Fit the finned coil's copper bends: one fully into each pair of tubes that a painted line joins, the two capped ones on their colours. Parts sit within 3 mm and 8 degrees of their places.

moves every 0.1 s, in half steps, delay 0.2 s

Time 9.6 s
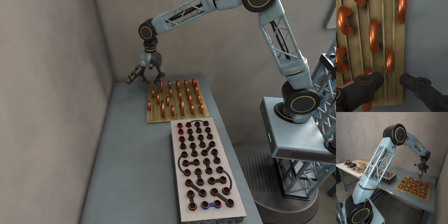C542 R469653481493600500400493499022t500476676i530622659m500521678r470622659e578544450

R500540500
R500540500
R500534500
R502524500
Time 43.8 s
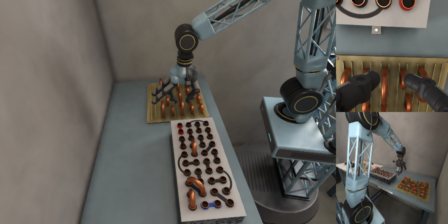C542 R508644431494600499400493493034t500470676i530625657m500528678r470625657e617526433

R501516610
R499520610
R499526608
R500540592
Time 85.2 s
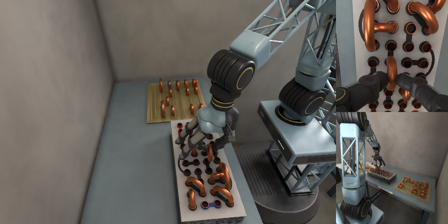C542 R527636348492600499401492493009t500483675i530595677m500516678r470600674e621526415

R500516500
hold
hold
hold
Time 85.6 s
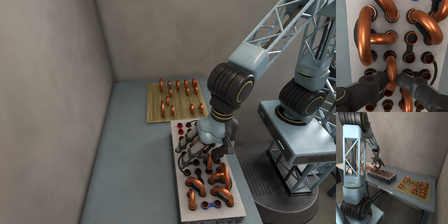C542 R527641345491600498401491493009t500483675i530595677m500516678r470600674e617527413

R502502500t500519491i500502499m500470485
R502506500t500524488i500501499m500463479
R502508500t500525488m500462479r500499500
R500510500
R500510500i500499500r500499500
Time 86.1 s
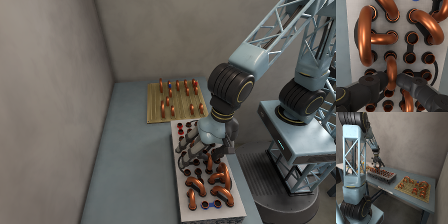C542 R527641346491600498401491493009t500483675i530595676m500515677r470600674e617527413

R500512500r500497501
R500512500
R502512500r500496502
R502514502
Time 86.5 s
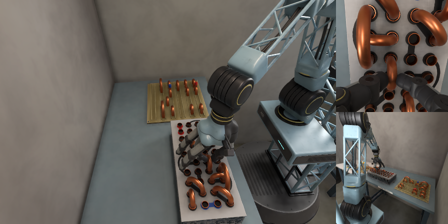C542 R527643345491600498401491493008t500483675i530595676m500515677r470598675e617527412

R502516502
R500514502
hold
hold
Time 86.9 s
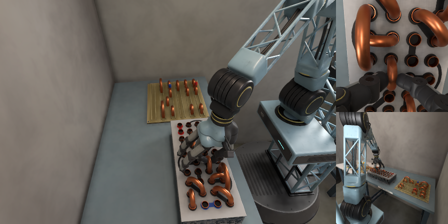C542 R527645345491600498401491493008t500484675i530594676m500515677r470595677e616528412

R500504500t500518492m500470486
R500500500t500506497m500489496
R500498500t500499500m500500501
R500496500m500501500
R502486500
R500472504t500500499m500500499
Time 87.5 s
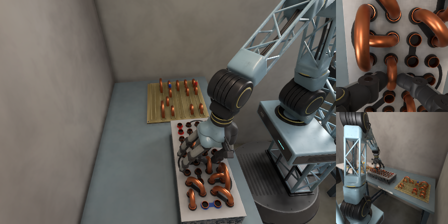C542 R527645345491600498401491493011t500482675i530594676m500516678r470594677e616528412

R495450518t500497500i500502499m500502499r500502499
R488440535t500493500i500513494m500507500r500513493
R480450565t500490501i500520489m500510501r500517491
R472474592t500491501r500520487
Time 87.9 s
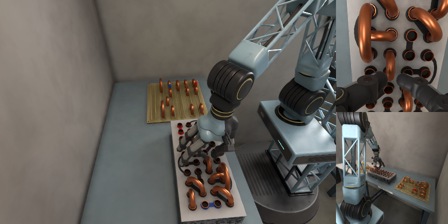C542 R527638347491600498401491493014t500481675i530595676m500517677r470595676e618527413

R467498606i500516489m500505500r500516489
R467510606i500513491r500513490
R467516604502500498500i500510492r500509493
R469518606t500499500m500501500r500506495
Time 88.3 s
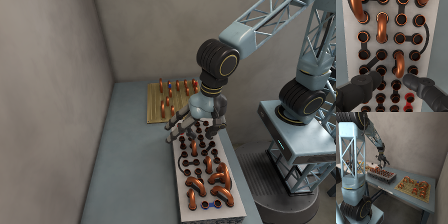C542 R521634366491600497401491493031t500472676i530617664m500526678r470617663e623525418

R469518606
R467518606i500504496
R467516606
R467518606
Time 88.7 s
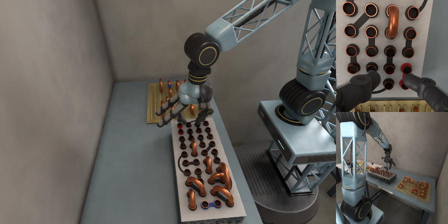C542 R514637387492600498401492493033t500471676i530621660m500527678r470624657e622525421

R469516606
R467518604
R467516606
R467516606502500500500
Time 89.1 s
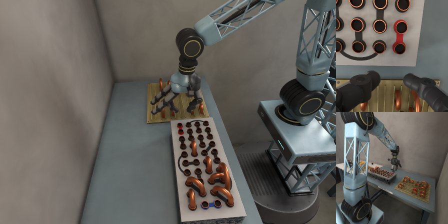C542 R507641409492600498401492493033t500471676i530622660m500527678r470624657e619526424

R467516606
R467518604
R467518606502502500500
R467518606
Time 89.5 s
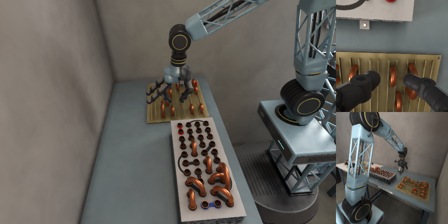C542 R500644430493600498401492493033t500471676i530622660m500527678r470624657e612528427

R469524602
R470534596502500500500
R475546576
R484554553
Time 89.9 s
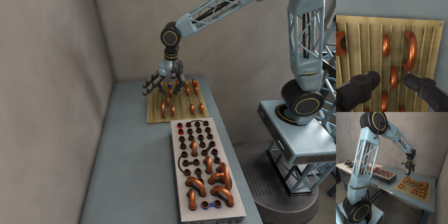C542 R494649452493600499400493493033t500471676i530622660m500527678r470624657e603530432

R494546528
R497532510
R500516500
hold
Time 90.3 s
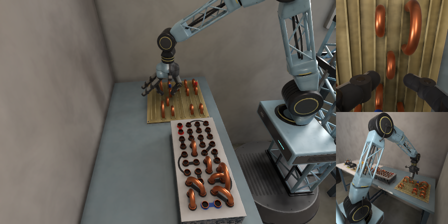C542 R491659461493600499400493493033t500471676i530622660m500527678r470624657e594534437

hold
hold
R500514498t500502500i500503497m500499500
R498528498t500506500m500495500
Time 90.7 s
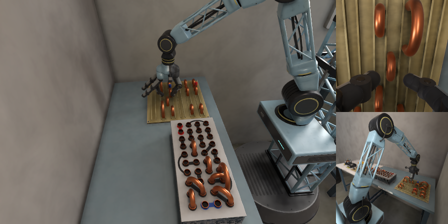C542 R491660461493600500400493493033t500471676i530622660m500527678r470624657e594535437

R498532498
R498524498t500506500m500495500
R502512498t500506500m500495500
Rt500506500m500495500
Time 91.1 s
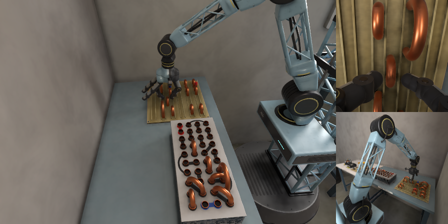C542 R490664461493600500400493493025t500475676i530621660m500523678r470624657e592535437

Rt500505500m500495500
Rt500506500m500495500
Rt500505500m500495500
Rt500503499m500497499
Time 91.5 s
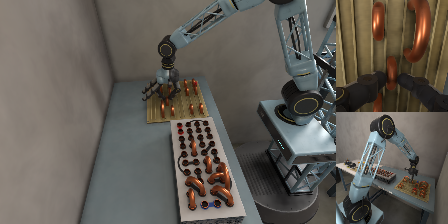C542 R491665461493600500400493493014t500481676i530621661m500518678r470624657e591536437

Rt500506497i500501499m500489495r500496503
Rt500511494i500497502m500481491r500493506
Rt500513494i500493505m500480491r500493506
Ri500493505m500480492r500492506
R500498500i500496503r500492506
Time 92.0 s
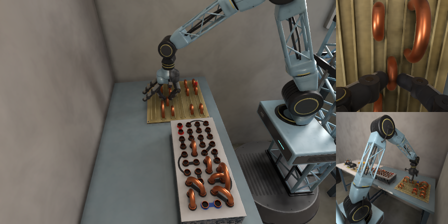C542 R491666461493600500400493493010t500483676i530617664m500516677r470620661e591536437

R500486500i500499501r500492506
R500470498r500492505
R503444484500502500500i500501499r500492505
R506426466500506500500r500492505
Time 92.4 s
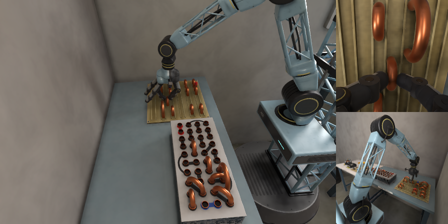C542 R490665461493600500400493493009t500483675i530607671m500516678r470612667e592536437

R510424439500512500500r500492505
R516440417500520498500i500497502
R517460403500528498500i500495503r500496502
R518470403500534500500
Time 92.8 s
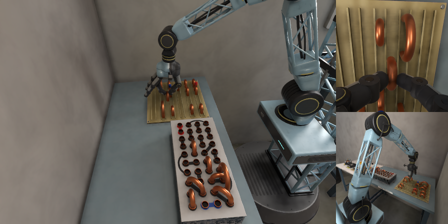C542 R492652454492600500400492498009t500483675i530608670m500516678r470603673e599532434

R516478411498538500500i500498501
R516480417498538500500i500498501r500499500
R515482421498538498500
R515480419500538498500i500498501r500498501
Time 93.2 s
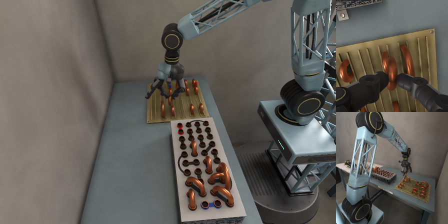C542 R495645435493600502402492520009t500483675i530603673m500516678r470599675e606529427

R513480421500538500500i500498501r500497501
R513482421500538500500
R515482421498538500500
R515482421498538500500
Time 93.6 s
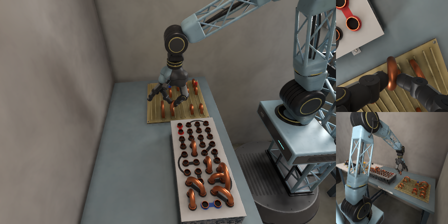C542 R498641419494600503411493546009t500483675i530602674m500516678r470597675e610528423

R515480421498538500500i500498501r500499500
R513480421498538500500
R513480421500538500500
R515482421500538498500
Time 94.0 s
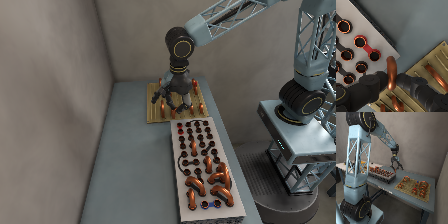C542 R502637403495600504427493568009t500483675i530601674m500516678r470595676e612528420

R515482421500538500500
R513482421498538500500
R513482421498538500500
R513480419498538500500
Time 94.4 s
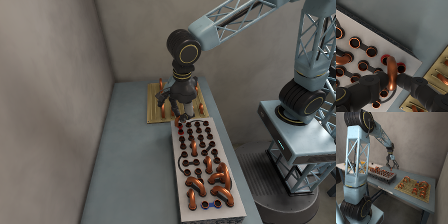C542 R505633384496600506451493587009t500483675i530600675m500516678r470594676e612528415

R516482413500538500500
R518486405500536500500
R519502401500530500500
R516520405498524500500
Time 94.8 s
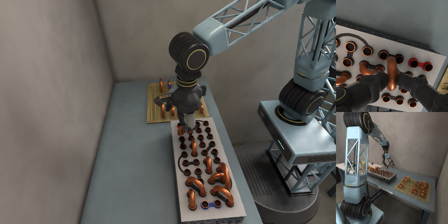C542 R508629370497600506473494596009t500483675i530600675m500516678r470594676e612529411

R513544429498516500500
R507558458500510500500
R505552482
R502534494
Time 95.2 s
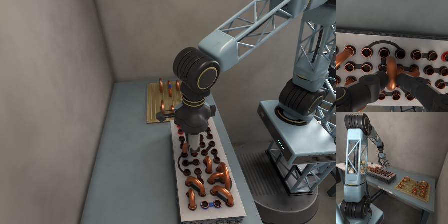C542 R511633351498600506491494599009t500483675i530600675m500516678r470594676e608531404

R502516500
R500506502498500500500
hold
hold
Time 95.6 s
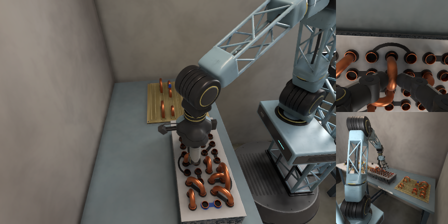C542 R512641349498600507493493600009t500483675i530600675m500516678r470594676e606532402

Rt500515494m500476489r500502500
R500502502502500500500t500523489m500465481r500502499
R498504502t500524488m500463479r500501500
R498508500502500500500t500525488i500499500m500463479
R500510500r500499500
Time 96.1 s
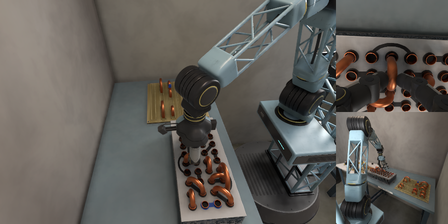C542 R512641349498600507493493600008t500484675i530600675m500515677r470596676e605532402

R502510500i500499500
R500510500i500497501
R500510500
R500512500
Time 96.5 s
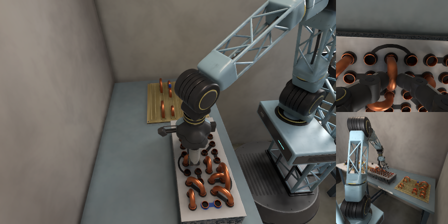C542 R512643349498600507493493599008t500484675i530598675m500515677r470595676e605533401

R500514500
R500516500
R500512500
hold
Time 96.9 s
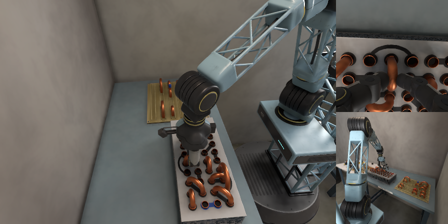C542 R512645349498600507493493599008t500484675i530596676m500516677r470594676e604533401

hold
R500502502t500512495m500480491
R500498502t500501500m500499500
Rt500499500m500501500
R500496500
R500484500t500500499
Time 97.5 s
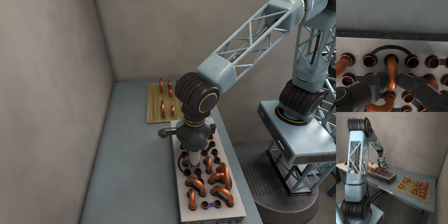C542 R512645349498600507493493599009t500483675i530596676m500516678r470594676e604533401

R500470504t500499499i500502499m500500499r500502499
R497448520t500495500i500504498m500504500r500504498
R491436540500496500500t500490500i500515492m500509500r500516491
R485446569500492500500t500489501i500519489m500509501r500520489
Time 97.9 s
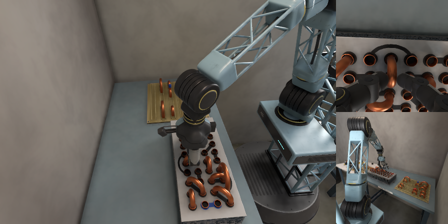C542 R512642349498600507493493599011t500483675i530596676m500517677r470595676e605533401

R482470595500488498500i500519488r500517490
R477492609500480498500i500515489r500515490
R477502611500474500500i500510492m500502500r500511492
R479508609500468500500
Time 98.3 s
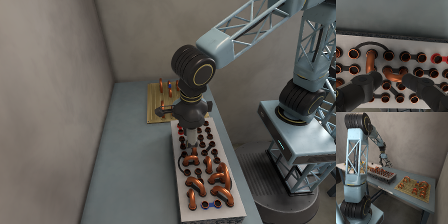C542 R509632362498600507488493599029t500473676i530614666m500525678r470613666e609530407

R481510609502466500500i500503497r500504496
R479508605502464500500i500502498
R481508603500462500500
R479508601500460500500
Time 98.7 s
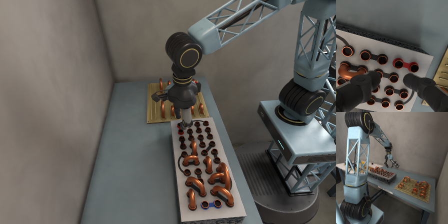C542 R504633384497600506467493594033t500471676i530623658m500527678r470624658e611529414

R479510603500460500500
R479510601502462500500
R479508603502462500500
R479508601500462500500
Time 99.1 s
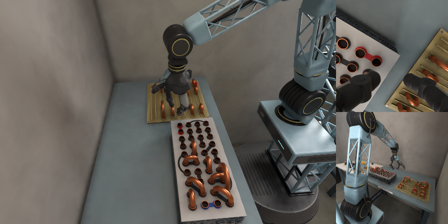C542 R499635408496600505440493580033t500471676i530624657m500527678r470624657e610528420

R481508603500462500500
R479510603500462500500
R479508601500462502500
R479508601500462502500
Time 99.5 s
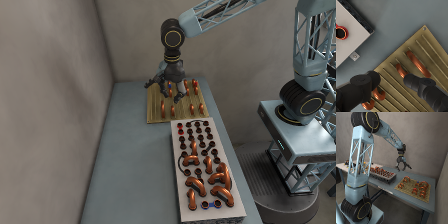C542 R495637428495600504421493560033t500471676i530624657m500527678r470624657e607529425

R481508601502462500500
R481508603502460500500
R479510603500460500500
R479508605500462502500
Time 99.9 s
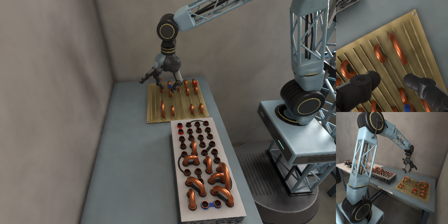C542 R491638447494600502409493540033t500471676i530624657m500527678r470624657e604530429

R479510605500464500500
R479508607502466500500
R477512609502470500500
R477518609502478502500
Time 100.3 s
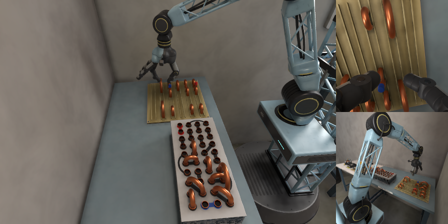C542 R487641470494600500401494510033t500471676i530624657m500527678r470624657e594534439

R479526605500484502500
R484540585500488500500
R490550559
R494546528
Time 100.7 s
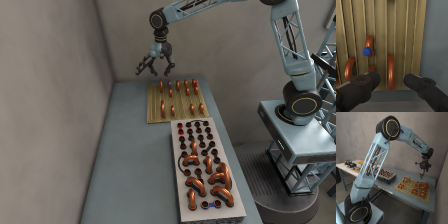C542 R482644490493600499400493496033t500471676i530624657m500527678r470624657e588539446

R499532510502500502500
R500516500
hold
hold
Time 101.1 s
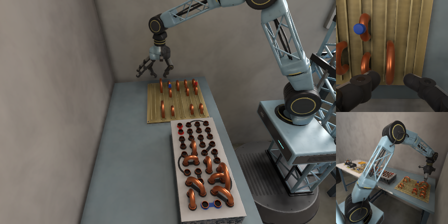C542 R481653498493600499400493493033t500471676i530624657m500527678r470624657e583542451

R500498500
hold
hold
R500514500t500504500m500497500
R500530500t500505500m500495500
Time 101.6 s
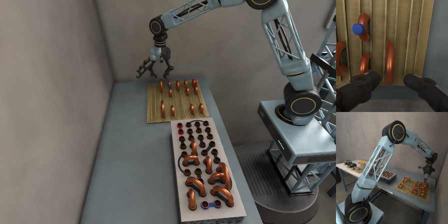C542 R481653498493600500401493493033t500471676i530624657m500527678r470624657e583542451

R500534500t500505500
R502526498t500505500m500495500
Rt500505500m500495500
R500504500t500505500m500495500
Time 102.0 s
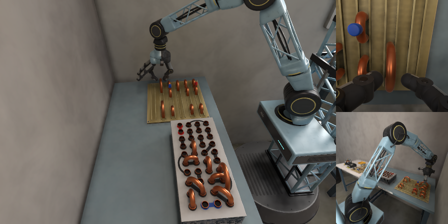C542 R481659498493600500401493493024t500476676i530624657m500523678r470624657e581543452

Rt500505500m500495500
Rt500505500m500495500
Rt500505500m500495500
Rt500502499m500497499
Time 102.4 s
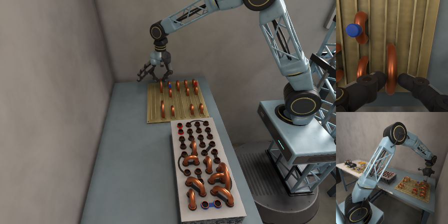C542 R481659498493600500401493493014t500480676i530624657m500518678r470624657e581544452

Rt500506497i500496504m500489495r500497503
Rt500511495i500493506m500482492r500494505
Rt500513494m500480491r500493506
Rt500513495i500492506r500492506
R500498500i500492506r500492506
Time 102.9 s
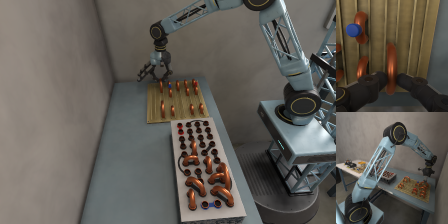C542 R481659498493600500401493493010t500482676i530622660m500516678r470622659e581544452

R500484500i500492506r500492506
R500466498i500492505r500492505
R503436488i500492505r500492505
R506416472i500492505r500492505
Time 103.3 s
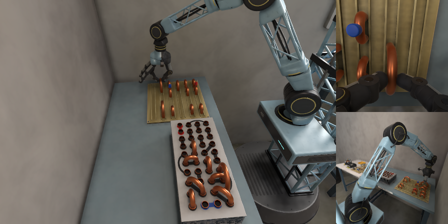C542 R481659498493600500401493493010t500483675i530612667m500516678r470613666e581543452

R510412445i500492505r500492505
R513426421i500493504r500492504
R517450399i500496502r500492504
R519468391
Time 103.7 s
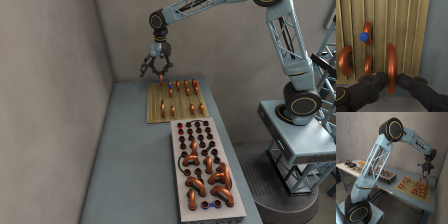C542 R482644492492600500401492493010t500483675i530603673m500516678r470604672e588539447

R520482385i500498500r500496502
R520486383
R520488383i500497501r500498501
R520488385
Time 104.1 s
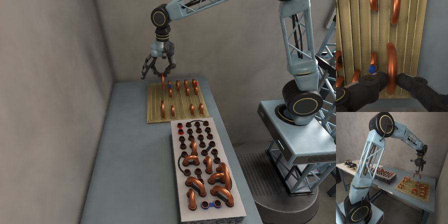C542 R486636468492600500401492493010t500483675i530598675m500516678r470596676e599532437

R520490385
R522490385
R522488385
R520488385i500499501
